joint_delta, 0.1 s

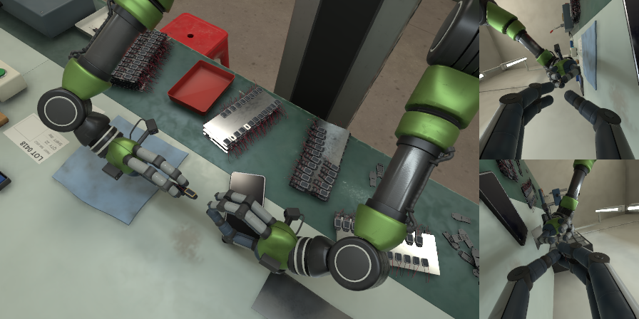R joints 9 13 43 50 -82 -116, 449 -56 103, -3 100 4, 14 -4 99, 0, tips 0 -6 145, 12 6 146, -12 4 146. L joints 6 3 55 64 -66 -131, 441 27 104, 7 -99 9, 26 -6 -96, 15, tips 0 17 145, 12 -16 146, -12 -16 146. Torso joints 747. Camera 637 151 621, -49 -25 -84, -56 82 9

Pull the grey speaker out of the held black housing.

R502497504497479538500t500502499i500497499m500499500 L500500500501500499501t500500500i500500500m500500500
